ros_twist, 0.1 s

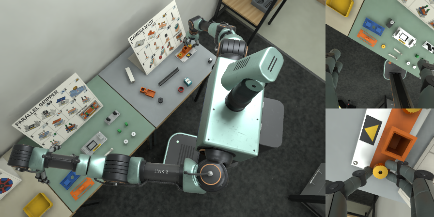R 234 -684 35, 0 0 -100, 100 -8 0, 20, tips 0 -20 145, 12 17 146, -12 18 146. L 694 317 408, 0 0 -100, 0 -100 0, 126, tips 0 75 145, 12 -74 147, -12 -74 147. Base. Camera 241 320 1434, 5 -33 -94, -97 -23 3

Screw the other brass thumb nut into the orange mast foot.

right_twist: {linear: {x: 0.007, y: -0.002, z: -0.003}, angular: {x: 0.00, y: 0.01, z: -1.29}}
right_gripper: {position: 0.000}
right_thumb: {thumb_x: 0.000, thumb_y: 0.084, thumb_z: -0.041}
right_index: {index_x: 0.000, index_y: -0.059, index_z: -0.030}
right_middle: {middle_x: 0.000, middle_y: -0.068, middle_z: -0.030}
left_twist: {linear: {x: 0.000, y: 0.000, z: 0.000}, angular: {x: 0.00, y: 0.00, z: 0.00}}
left_gripper: {position: 0.126}
left_thumb: {thumb_x: 0.000, thumb_y: 0.000, thumb_z: 0.000}
left_index: {index_x: 0.000, index_y: 0.000, index_z: 0.000}
left_middle: {middle_x: 0.000, middle_y: 0.000, middle_z: 0.000}
cmd_vel: {linear: {x: 0.000, y: 0.000}, angular: {z: 0.00}}
